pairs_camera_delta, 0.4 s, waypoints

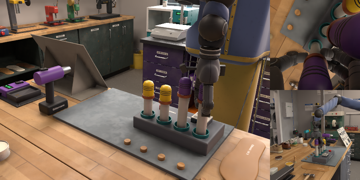R 220 65 849, 0 92 39, 13 -39 91, 25, tips 0 -26 159, 15 21 161, -15 22 161. Base. Camera 1428, 0 -92 -39

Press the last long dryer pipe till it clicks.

position x=-1 y=-4 z=-2 grip=-17 thumb thumb_x=+0 thumb_y=+14 thumb_z=-8 index index_x=+0 index_y=-14 index_z=-7 middle middle_x=+0 middle_y=-15 middle_z=-7 | base forward=+0 left=+0 turn_left=+0.0
